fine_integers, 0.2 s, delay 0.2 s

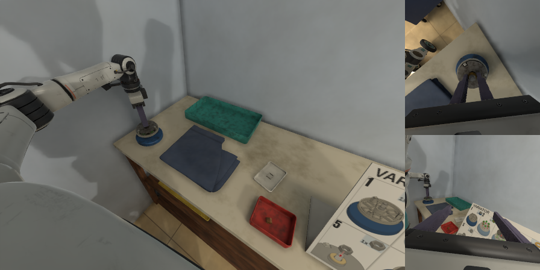R 207 -379 349, 84 53 -13, 53 -85 2, 128. L 501 519 102, 0 0 -100, 59 81 0, 27. Base. Head 26 44. Camera 144 36 528, 65 31 -69, 44 -90 0
20746,-37930,34923,-20407,-6078,-17968,12800,50144,51886,10173,9762,29858,75,2700,0,0,0,4524,7671

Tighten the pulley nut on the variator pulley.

20746,-37930,34924,-20408,-6079,-17968,12800,50159,51891,10185,9816,29840,75,700,-6,0,3,4519,7670
